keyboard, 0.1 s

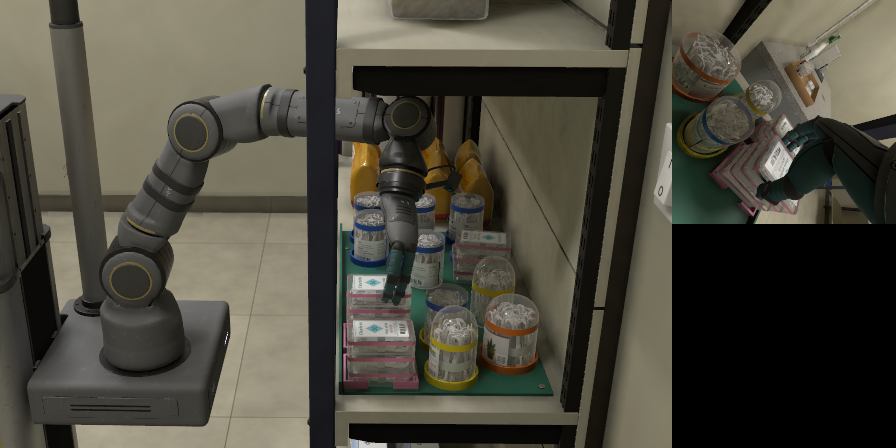R 76 540 1038, -20 98 0, 0 0 -100, 57, tips 13 5 105, 18 75 106, 3 75 105. Base. Camera 631, 0 40 92, 100 0 0

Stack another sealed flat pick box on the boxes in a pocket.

> d7 r8 w3 l2 z12
